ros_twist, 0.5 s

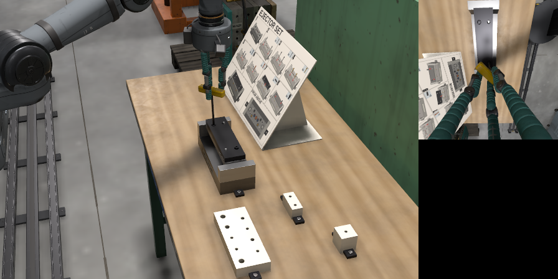R 668 258 202, 0 -1 -100, -75 -67 0, 27. Base. Camera 335 -1057 966, 19 80 -56, 97 -25 -2

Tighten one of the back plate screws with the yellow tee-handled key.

twist: {linear: {x: 0.008, y: -0.011, z: 0.000}, angular: {x: 0.01, y: -0.01, z: -2.16}}
gripper: {position: 0.000}
cmd_vel: {linear: {x: 0.000, y: 0.000}, angular: {z: 0.000}}
